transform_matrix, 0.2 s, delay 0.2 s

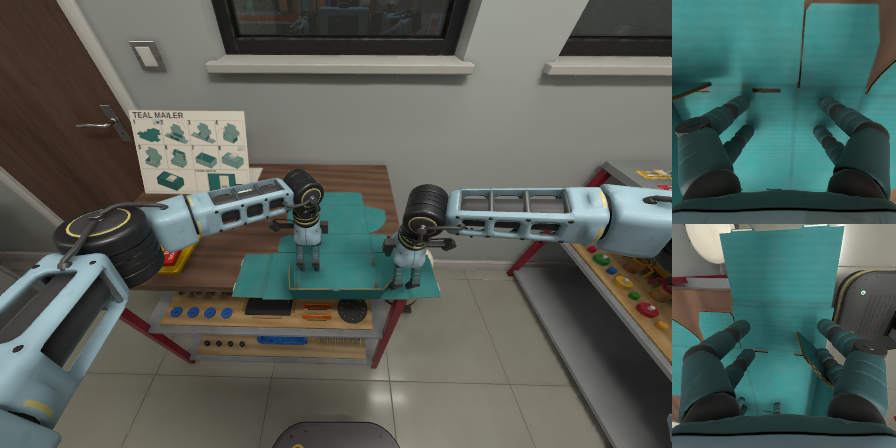R 460 -151 801, 15 0 -99, -99 0 -15, 69, tips 19 -43 131, 19 43 131, -19 45 131, -19 -43 131. L 528 68 765, 0 0 -100, 100 0 0, 70, tips 19 43 129, 19 -43 129, -19 -43 129, -19 43 129. Base. Head 0 46. Camera 131 -1 1293, 70 0 -72, 0 -100 0
right matrix: 0.000 -0.989 0.148 0.460 -1.000 0.000 -0.002 -0.151 0.002 -0.148 -0.989 0.801; gripper: 0.069; thumb: 0.019 -0.043 0.131; index: 0.019 0.043 0.131; middle: -0.019 0.045 0.131; ring: -0.019 -0.043 0.131
left matrix: 0.003 1.000 0.001 0.528 1.000 -0.003 0.001 0.068 0.001 0.001 -1.000 0.765; gripper: 0.070; thumb: 0.019 0.043 0.129; index: 0.019 -0.043 0.129; middle: -0.019 -0.043 0.129; ring: -0.019 0.043 0.129
base: 0.000 0.000 0.000
head: 0.002 0.801

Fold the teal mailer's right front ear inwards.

right matrix: -0.007 -0.998 0.055 0.477 -1.000 0.007 -0.002 -0.099 0.002 -0.055 -0.998 0.793; gripper: 0.070; index: 0.019 0.044 0.131; middle: -0.019 0.041 0.131
left matrix: 0.003 1.000 -0.001 0.529 1.000 -0.003 0.000 0.069 0.000 -0.001 -1.000 0.757; thumb: 0.019 0.045 0.130; index: 0.019 -0.042 0.129; middle: -0.019 -0.041 0.129; ring: -0.019 0.045 0.130
base: 0.000 0.000 0.001
